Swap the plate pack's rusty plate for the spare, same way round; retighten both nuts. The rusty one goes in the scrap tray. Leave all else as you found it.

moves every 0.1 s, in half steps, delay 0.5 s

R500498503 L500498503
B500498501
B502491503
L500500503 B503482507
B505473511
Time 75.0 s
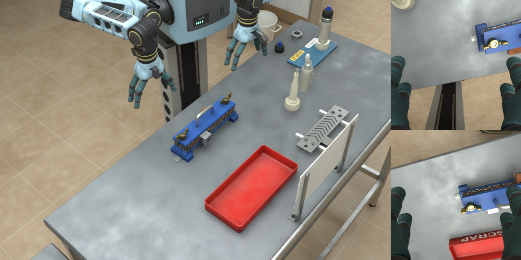C546 R452734515500600500582500557112t519434631i519566631m481566631r481434631e394685565 L527735558500600500418500443112t519566631i519434631m481434631r481566631e575692617

B506466514
B508458516
R499500501 B510452519
B511447522
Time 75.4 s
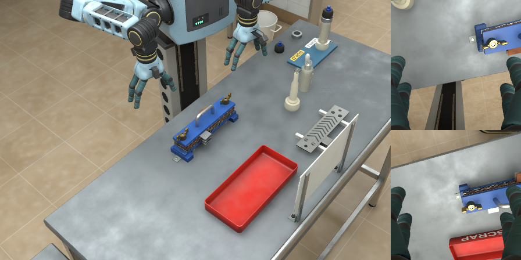C546 R452734514500600500582500558112t519434631i519566631m481566631r481434631e394685564 L527734557500600500418500442112t519566631i519434631m481434631r481566631e574692616

B511443523
B512440524
B512439524
B512439524
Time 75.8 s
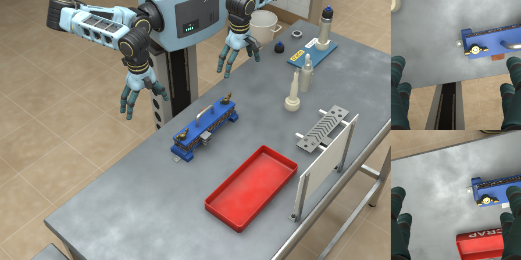C546 R446734499500600500579500562112t519434631i519566631m481566631r481434631e385685545 L518735546500600500421500438112t519566631i519434631m481434631r481566631e562692607

B512440524
B512443523
B510447522
B509452519
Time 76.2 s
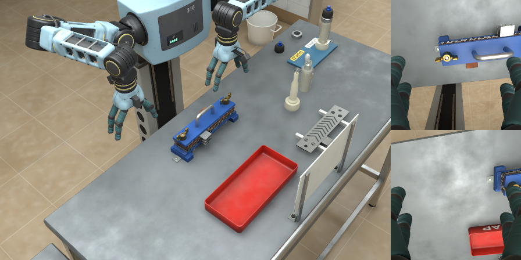C546 R440734481500600500575500566112t519434631i519566631m481566631r481434631e378685527 L509735532500600500425500434112t519566631i519434631m481434631r481566631e551692598

B508458517
B507465514
B505473511
B503481507
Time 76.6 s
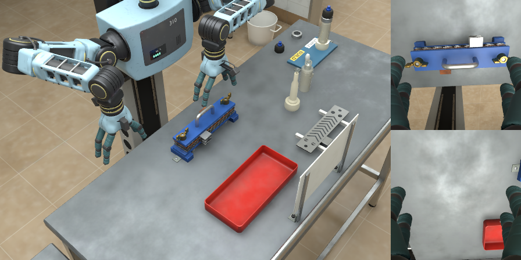C546 R434735458500600500570500572112t519434631i519566631m481566631r481434631e367685496 L499735514500600500431500428112t519566631i519434631m481434631r481566631e535692582

B502490504
hold
hold
hold
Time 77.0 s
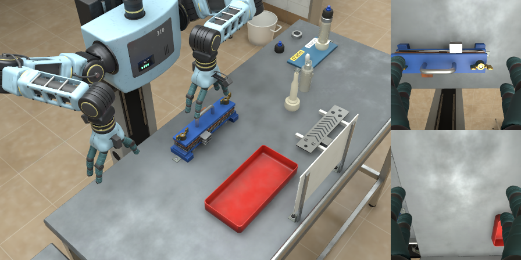C546 R431734446500600500567500575112t519434631i519566631m481566631r481434631e364685483 L494735505500600500433500425112t519566631i519434631m481434631r481566631e528692574

hold
hold
hold
hold
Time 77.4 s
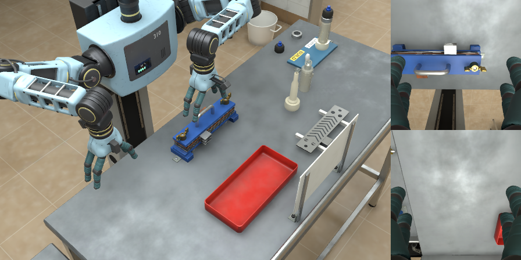C546 R431734443500600500566500575112t519434631i519566631m481566631r481434631e363685477 L494735503500600500434500425112t519566631i519434631m481434631r481566631e526692571

hold
Rt500507500i500493500m500493500r500507500 L512506522500490506500t500493500i500507500m500507500r500493500
Rt500512500i500488500m500488500r500512500 L524514538499478511500t500488500i500512500m500512500r500488500
Rt500511500i500489500m500489500r500511500 L542524564499464520500t500488500i500512500m500512500r500488500
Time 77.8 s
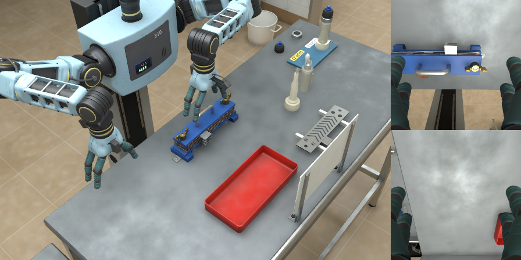C546 R431734442500600500566500575112t519434631i519566631m481566631r481434631e363685477 L493735502500600500434500425112t519566631i519434631m481434631r481566631e525692571

Rt500511499i500489499m500489499r500511499 L556532586497452527500t500489500i500511500m500511500r500489500
Rt500511500i500489500m500489500r500511500 L568538605500442533500t500489500i500511500m500511500r500489500
Rt500511500i500489500m500489500r500511500 L573542617504436537500t500489500i500511500m500511500r500489500
Rt500512500i500488500m500488500r500512500 L576546620508434539500t500489500i500511500m500511500r500489500
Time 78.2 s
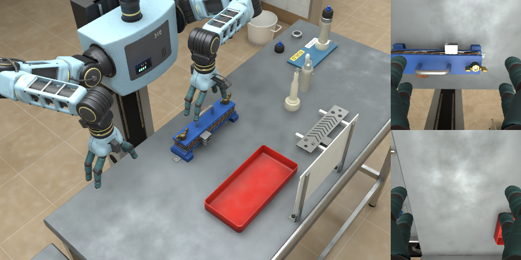C546 R431734443500600500566500575103t519441632i519560632m481560632r481440632e363685477 L495736504498600500438499422103t519559631i519440631m481440631r481560631e528693573

Rt500512500i500489500m500489500r500511500 L575546619512434540500t500489500i500511500m500511500r500489500
Rt500505500i500490500m500490500r500510500 L572546616516436539500t500496500i500511500m500511500r500489500e521548646
Rt500505500i500495500m500495500r500505500 L569544610518440538500t500495500i500504500m500504500r500496500
Rt500501500i500500499m500500499r500500499 L559538595517450533500i500504500m500504500r500495500
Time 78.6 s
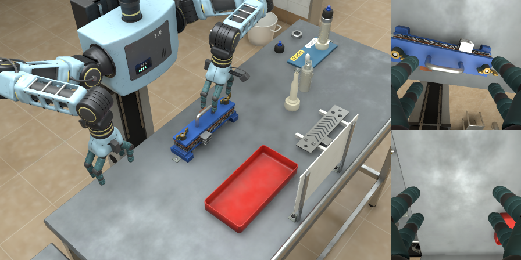C546 R431734443500600500566500575079t519453631i519548631m481548631r481452631e363685477 L503740516485599496459490409079t519547631i519451631m481451631r481549631e537697586

Rt500507499i500492499m500492499r500508499 L546528575513462526500t500493499i500509499m500509499r500491499
Rt500501500i500499500m500499500r500501500 L529518547509476516500t500499500i500501500m500501500r500499500
Rt500506499i500490499m500490499r500510499 Li500501500m500501500r500500499
Rt500498500i500501500m500501500r500499500 Lt500501500i500498500m500498500r500502500
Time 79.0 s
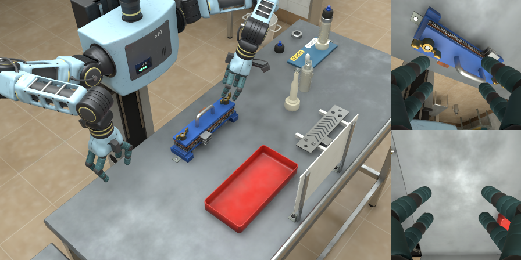C546 R431734443500600500566500575055t519465631i519536631m481536631r481464631e362685477 L516749537463593492501492400056t519536631i519464632m481464632r481536631e545708617

hold
hold
hold
hold
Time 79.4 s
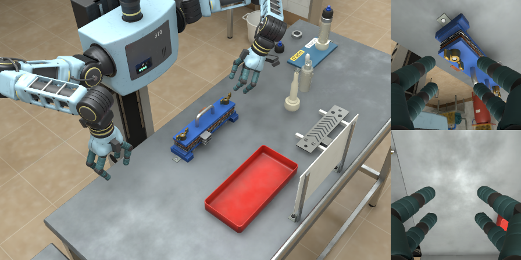C546 R431734443500600500566500575047t519469631i519532631m481532631r481468631e363685477 L522752546454588490519499402049t519533631i519468631m481468631r481532631e544712628

L498498504
R498498504
R497498506 L498498504
hold
hold
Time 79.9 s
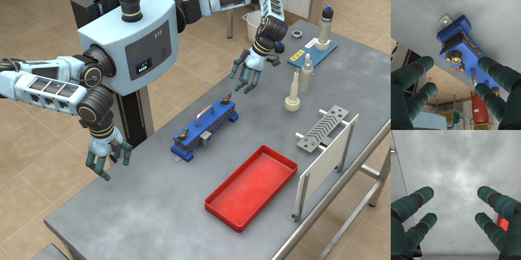C546 R431734443500600500566500575050t519467631i519533631m481533631r481467631e363685477 L522752547454588491519499402049t519533631i519467631m481467631r481533631e544712628

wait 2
R499500501
R496502501503496497500
R490510501508488490500
R487520504512478484500e474544492
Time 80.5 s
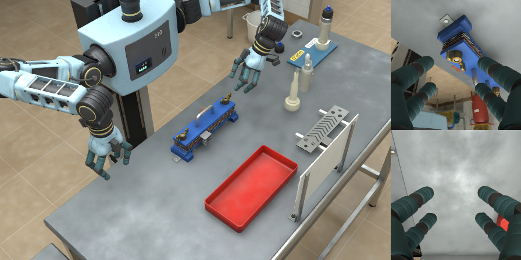C546 R431734443500600500566500575050t519467631i519533631m481533631r481467631e362685477 L522752547454588491519499402049t519533631i519467631m481467631r481533631e544712628

R488532508518466475500
R498544515523452469500
R518554529526434460500e479606473
R544558543525418453500e498624462
R578554562521400446500e522632450
R605544580516386443500e555628442 Le499502496
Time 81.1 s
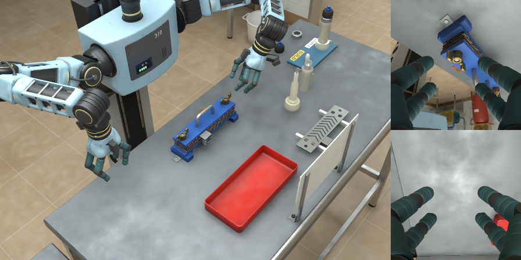C546 R430735443504600504562495578050t519467631i519533631m481533631r481467631e360689477 L522752547454588490519499402049t519533631i519467631m481467631r481533631e544712628

R625530600509374441500e587612435
R634512616502366442500e614586435
R632496626491364446500e629552440
R618486628486368451500e639518448
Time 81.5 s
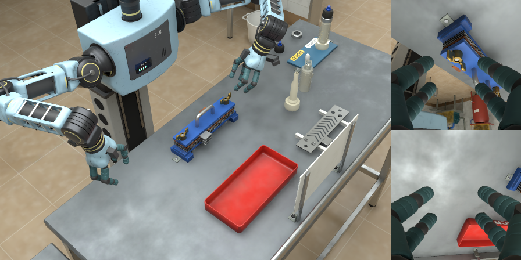C546 R433745448522594524524471593050t519467631i519533631m481533631r481467631e356709471 L522752547454588490519499402049t519533631i519467631m481467631r481533631e544712628

R597482623481378458500e631492460
R575482610479392468500e615476472
R552484590480410475500e600470483
R535488568482430484500e577468490
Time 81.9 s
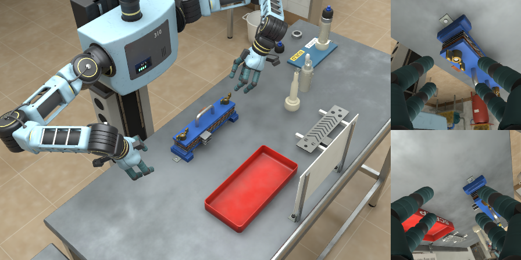C546 R453750464526584547450470581050t519467631i519533631m481533631r481467631e372725461 L522752546454588491519499402049t519533631i519467631m481467631r481533631e544712628

R520492544488454489500e551474494
R510496523
R502498509497490497500
R498498504
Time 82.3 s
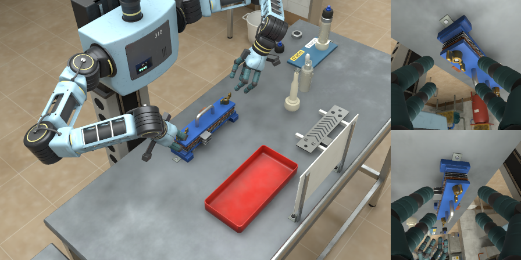C546 R468747481512585552408490538050t519467631i519533631m481533631r481467631e388724456 L522752547454588491519499402049t519533631i519467631m481467631r481533631e544712628

hold
hold
hold
R498508513 L488504505
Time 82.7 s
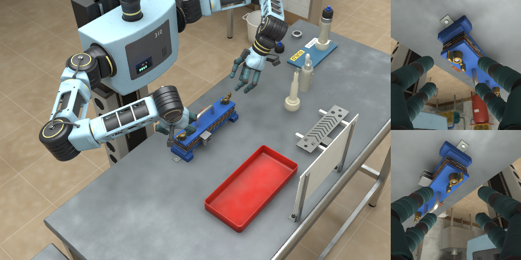C546 R472746490502588547400499507050t519467631i519533631m481533631r481467631e398720455 L522752547454588491519499402049t519533631i519467631m481467631r481533631e544712628

R499520528 L476510506
R496536549 L458516511e498498507
R495550563 L448524514501500501500
R495560566 L448534514
R495566561 L457542512
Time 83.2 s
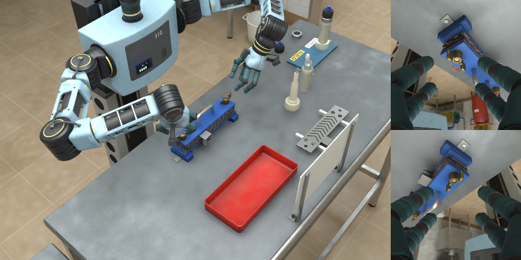C546 R473746490502588547400500505050t519467631i519533631m481533631r481467631e398720455 L522752547454588490519499402049t519533631i519467631m481467631r481533631e544712628

R496564541 L473546506
R497558527 L485544508
R498540537 L494532529
R493520555 L493516552
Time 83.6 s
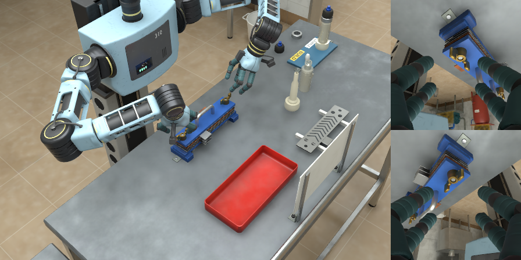C546 R472751496502588547400500505050t519467631i519533631m481533631r481467631e399721455 L517755548454588491519500402049t519533631i519467631m481467631r481533631e544712629

R471506561 L471506561
R446500551 L446500551
R427498517501500499500 L427498517t500499500
R422498482 L422498482
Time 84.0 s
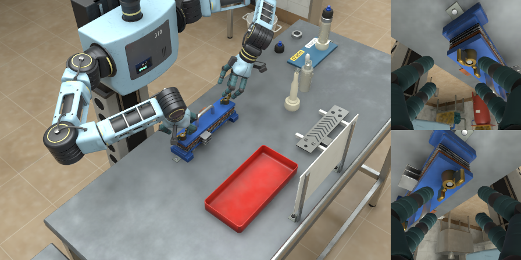C546 R472761504502588547400500505050t519467631i519533631m481533631r481467631e399725455 L511762549453588491519500402049t519533631i519467631m481467631r481533631e544715630

R443498446 L442498447t500498500e522486423
R474500426t500503500 L474498426e523486412
R515500424t500504500 L517498426
R550502439t500503500e537502493 L550500439
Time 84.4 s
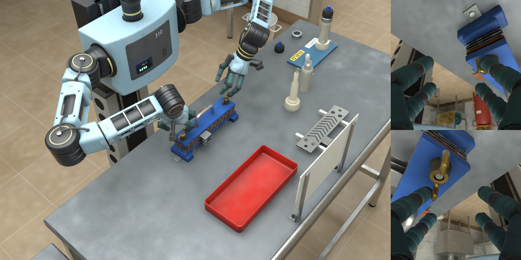C546 R468764513503589546400500505052t519465631i519533631m481533631r481467631e395726455 L507764558454588490519500402051t519535631i519467631m481467631r481533631e541716639

R574500474 L572500475t499504501
R577500514 L577500514
R557498554 L557500554499500499500t500503500
R527496578t501497501 L527498578
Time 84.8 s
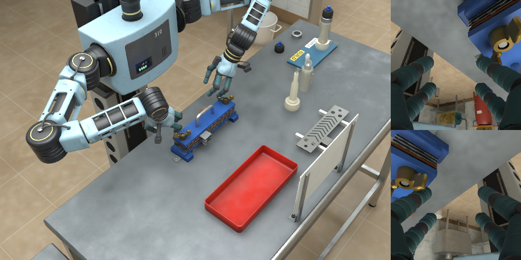C546 R460764505503588547400501505050t518467631i519533631m481533631r481467631e386725457 L499764551454588491519500402047t519530631i519467631m481467631r481533631e544714627

R486496580t501496501 L486498580
R451496565t500496500 L453496564
R428498530t500497500 L428498530t500497500
R421498496 L420498494t500496500
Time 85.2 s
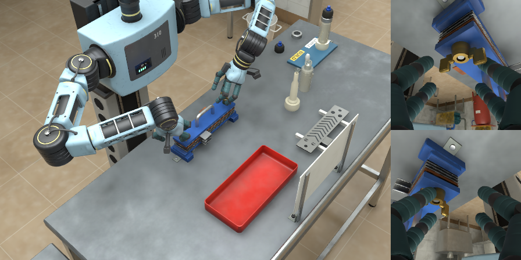C546 R470764501502588548400500505046t518471631i519533631m481533631r481467631e397726455 L509764546453588492519501402051t518534632i519467631m481467631r481533631e544715629

R437500457t499502500 L436498458t500495500
R462500432 L462498432t500497499
R501500424t500505500 L502498425
R538502431 L538500431
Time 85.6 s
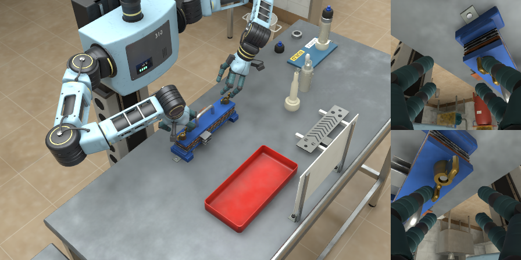C546 R469763512503588547400500506052t519465631i519533631m481533631r481467631e396726455 L508764557454588491519499402054t519537631i519467631m481467631r481533631e541716639

R566502459t501502500 L566500462t500504501
R578500497 L578500497
R566498540 L566500540t500504501e489500550
R540496571t500498500 L540498571t500503500
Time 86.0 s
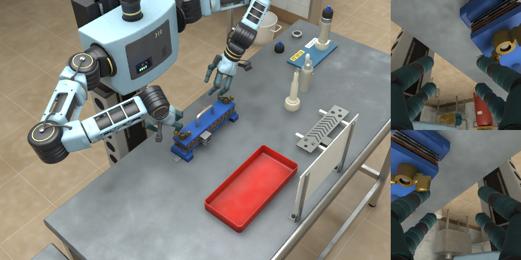C546 R460763508503588547400501505053t518464631i519533631m481533631r481467631e387725456 L499763553454588491519500402047t519530631i519467631m481467631r481533631e543715632

R499496582t500497500 L499498582
R462496575t499496500 L464498573
R434498543 L434498543t500498500
R422498509 L422498509t500496500
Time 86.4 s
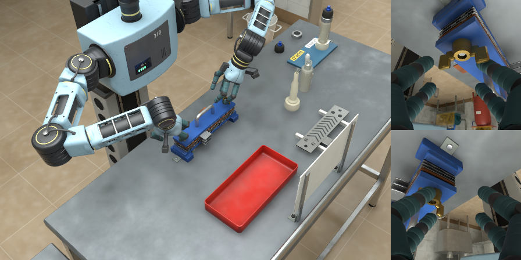C546 R469764500502588548400500505047t519470631i519533631m481533631r481467631e396727455 L508763545454588492519500402049t519532631i519467631m481467631r481533631e544715627

R431500468 L428498468t500495500
R451500439 L449498438
R488500424t500503500 L488498424t500498500e523490418
R525500426t501504500e509494498 L525500426e516494431
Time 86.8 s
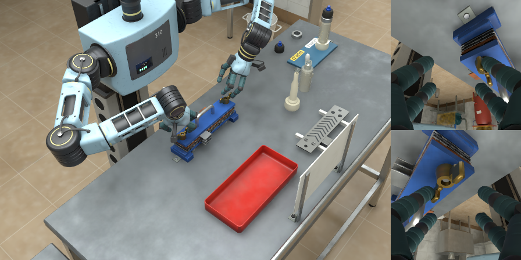C546 R470763512503588547400500505051t519466631i519533631m481533631r481467631e397727455 L509763557454588491519499402054t519537631i519467631m481467631r481533631e541716639

R559500449 L558500451t499503501e507498466
R577500484 L577500484
R571500528 L572500529t500505501
R551498562 L552500564t500504500
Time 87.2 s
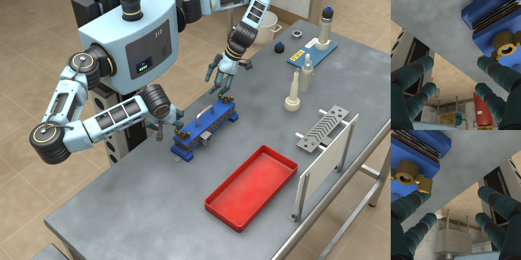C546 R460763508503588547400501505053t518464631i519533631m481533631r481467631e386725457 L499763553454588491519500402047t519530631i519467631m481467631r481533631e544715629

R513496580t500497500 L511498581
R480496580 L479496578t501500499
R470498557t500497500 L472498555t501498499
L479498530t501496499
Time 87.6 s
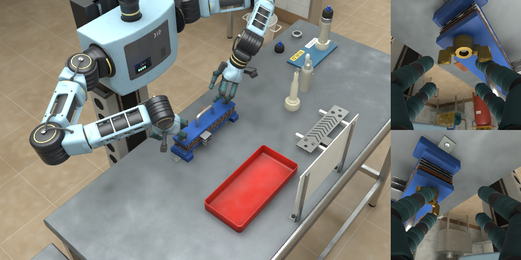C546 R468763500502588548400500505047t519470631i519533631m481533631r481467631e395725455 L507763545454588492519501402048t518532632i519467631m481467631r481533631e545715627

Lt500495500
hold
Rt500502500 Lt500496500
hold
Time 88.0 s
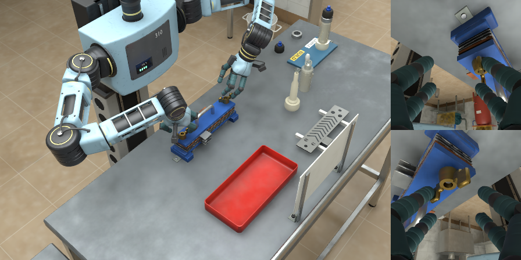C546 R472763510503588547400500505050t519467631i519533631m481533631r481467631e400726455 L511763555454588491519500402054t518537632i519467631m481467631r481533631e542716636

Rt500503500 Lt499498500
Lt499498500
Rt499503500
R494500500
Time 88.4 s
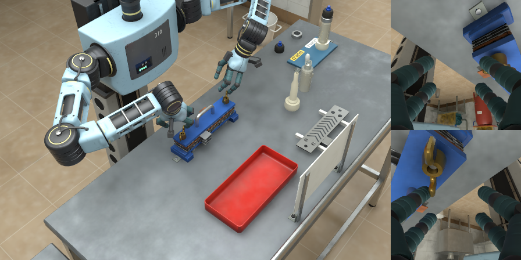C546 R469763513503588547400500505052t519465631i519533631m481533631r481467631e399726455 L509763558454588491519500402050t519534631i519467631m481467631r481533631e541716640

Rt499503500
Rt500503500
hold
Lt500499500
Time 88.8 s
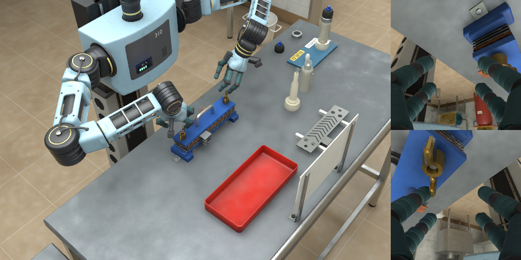C546 R469763513503588547400500505051t519466631i519533631m481533631r481467631e399726455 L509763559454588491519500402049t519532631i519467631m481467631r481533631e541716640

hold
R483498499 L482498500
R453498496 L453498496
R436498480t501502500 L434498481t500500499
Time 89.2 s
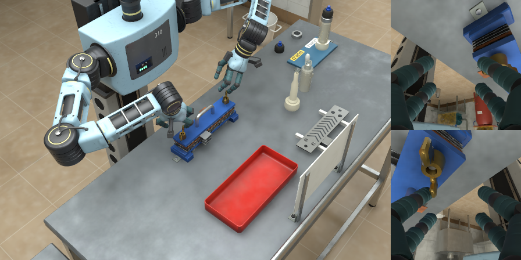C546 R469763513503588547400500505050t518467631i519533631m481533631r481467631e399726455 L509763559454588491519500402049t518532631i519467631m481467631r481533631e541716640

R433500455 L433498455t500501500e521488440
R459500434 L458498436
R494500422 L494500422
R532500431 L533500432
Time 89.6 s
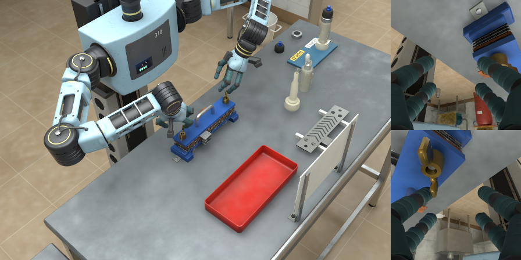C546 R469763513503588547400500505050t518467631i519533631m481533631r481467631e398726455 L508763559454588491519500402049t519532631i519467631m481467631r481533631e541716640

R563500457 L565500455t499504500
R575500494 L575500494t500505500
R570498536t500498499 L570500536
R543498566t500497500 L543500566
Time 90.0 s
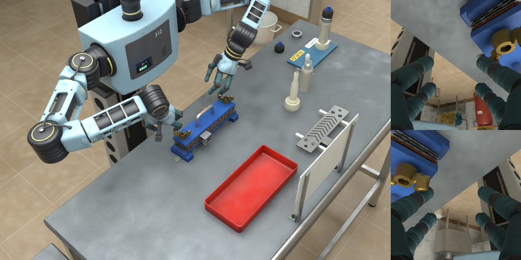C546 R459763507503588547400501505049t519468631i519533631m481533631r481467631e385725457 L499762552454588491519500402047t519530631i519467631m481467631r481533631e544714629

R507496582t500495500 L507498582
R471498575e496494498 L469498573
R438498551t499496500 L438498551t500497501
R426498513 L427498515
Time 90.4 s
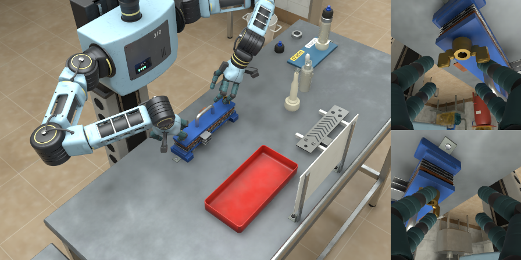C546 R468763500502588548400500505046t519471631i519533631m481533631r481467631e395726455 L508763545454588492519501402051t518534631i519467631m481467631r481533631e545715627

R432498472t499500500 L433498474t500497500e515490457
R451500455t500502500 L451500455
L474500462
R491488481500502503500i500497500m500497500r500503500 L491486481i500501500m500501500r500499500
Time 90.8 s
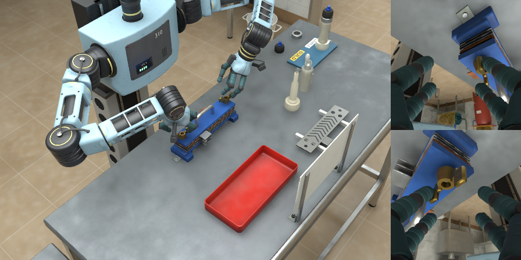C546 R471763510503588547400500505050t519466631i519533631m481533631r481467631e399726455 L510763555454588491519500402054t519537631i519467631m481467631r481533631e542716637

R502462496496506504500t500505500i500491499m500491499r500509499 L499464496501498499500
R508452500490518509500t500511498i500481496m500481496r500519496 L506454497505494493500t500497500i500504500m500504500r500496500
R517462498482530516500t500520495i500470490m500470490r500530490 L510462493508488485500t500490498i500514497m500514497r500486497
R523482496476542521500t500502501i500502501m500502501r500498501 L515480487512482478500t500496500i500505500m500505500r500496500
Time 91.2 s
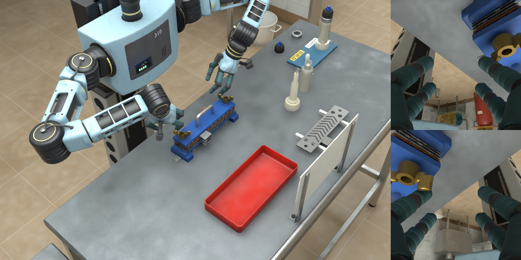C546 R460762508503588547400501506051t518466631i519533631m481533631r481467631e386725456 L499763554454588491519500402049t518533631i519467631m481467631r481533631e543715632

R529494493473550521500 L519492483514478474500t500493499i500511498m500511498r500489498
R532498493472554520500t500495503i500513505m500513505r500487505 L519498483513478472500t500487497i500519495m500519495r500481495
R530500494471556518500 L519500485513478472500t500498500i500504500m500504500r500496500
R530500494471556515500t500503500i500496500m500496500r500504500 L519500485510478472500t500493498i500511497m500511497r500489497
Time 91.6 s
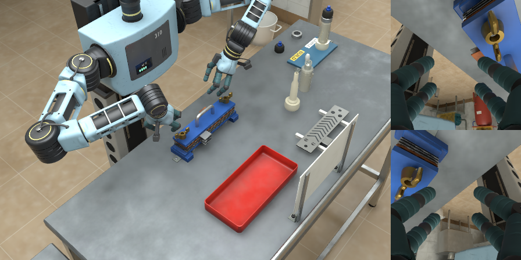C546 R460758507503589545400499509037t518472630i519525630m481525630r481475630e387723456 L499758552455589492520501402048t518532631i519468631m481468631r481532631e544713630

R529500493470556514500t500510497i500484495m500484495r500516495 L519500485510476472500t500504502i500492503m500492503r500508503
R529500493470556511500t500505500i500496500m500496500r500504500 L521500484508476474500i500498502m500498502r500503502
R529500493470556508500t500504499i500496499m500496499r500504499e554470506 L521500484507476472500t500497500i500505499m500505499r500495499
R526500496473550506500t500509497i500488496m500488496r500512496 L519500485507478472500t500497501i500500501m500500501r500500501
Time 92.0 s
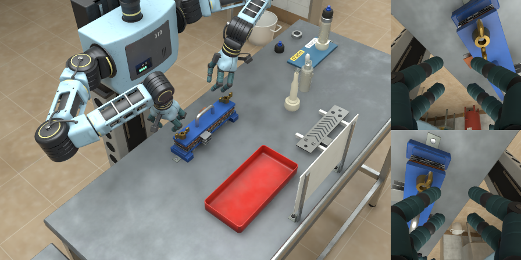C546 R464756505502595532407490534032t518475631i519523630m481523630r481477630e396721455 L503756549467594494530505405024t518522630i519481629m481481629r481519629e544709625

R521500497477542504500t500502500i500498500m500498500r500502500 L516500485506480473500t500497501
R516500499483532502500t500507498i500489496m500489496r500511496 L512500489505484479500t500497499i500505499m500505499r500495499
Rt500495503i500507504m500507504r500493504 Lt500501500i500499501m500499501r500502501
R503498500i500507503m500507503r500493503 Lt500500501i500497501m500497501
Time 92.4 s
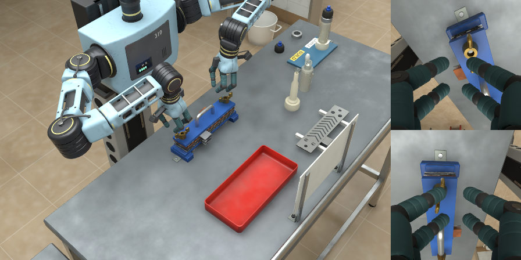C546 R470757503501599514425491566017t518482630i519516629m481516629r481484629e407716455 L507757546485599497545505411022t518521630i519483630m481483630r481517630e544704618

Rt500495502 Lt500501501
hold
Li500499500m500499500
hold
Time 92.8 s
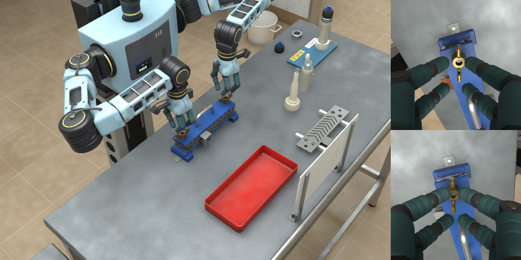C546 R473757502500600502441498581007t518487629i519510628m481510628r481490628e413713456 L510757544497600500554501416015t518517631i519486630m481486630r481515630e544702614

hold
hold
hold
R500500503
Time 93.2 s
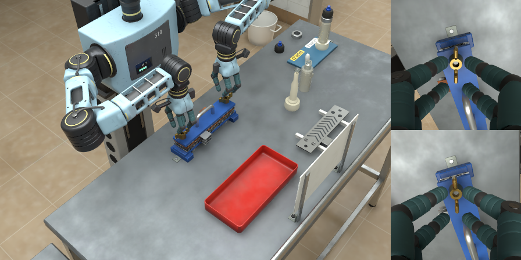C546 R474757502500600500445500583017t518483631i519516631m481516631r481484631e414713456 L510757544500600500555500417018t518517631i519483631m481483631r481517631e544701612

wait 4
R497506500500496500500 L499510501500498500500
R497514500500492500500 L499520501499496499500
R499526501500490500500 L497530500
R499534501500490500500 L497532500e502506496
R499536501 L497532500
R499532501t500505500i500496500m500496500r500504500 L499528501t500495500i500505500m500505500r500496500
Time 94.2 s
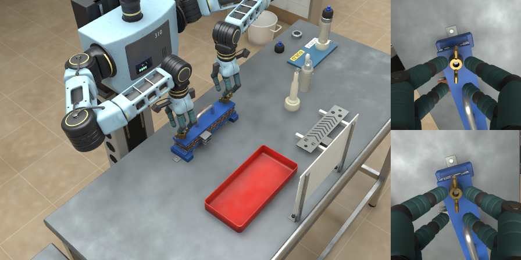C546 R474757502500600500444500583017t518483631i519516631m481516631r481484631e414713457 L510757544500600500555500417018t518517631i519483631m481483631r481517631e544701612

R499522501 L499520501
Rt500505500i500496500m500496500r500504500 Lt500495500r500496500
Rt500505500i500496500m500496500r500504500 Lt500495500i500505500m500505500r500496500
Rt500505500i500496500m500496500r500504500 Lt500495500i500505500m500505500r500496500
